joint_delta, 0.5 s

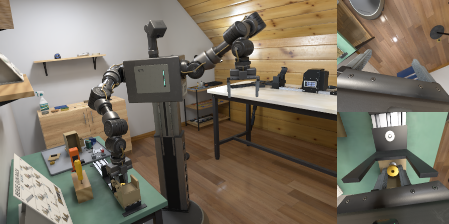R joints 80 -7 -120 47 -62 11 94, 592 -44 918, -1 0 -100, -82 57 0, 29. L joints -5 123 9 120 -75 30 128, 354 513 1282, 0 0 -100, 0 100 0, 110. Torso joints 900. Base. Camera 1465 471 1527, -92 -27 -27, -25 96 -9

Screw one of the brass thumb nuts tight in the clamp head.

R474494510464505486534491 L497501501498501500499500 B500500500
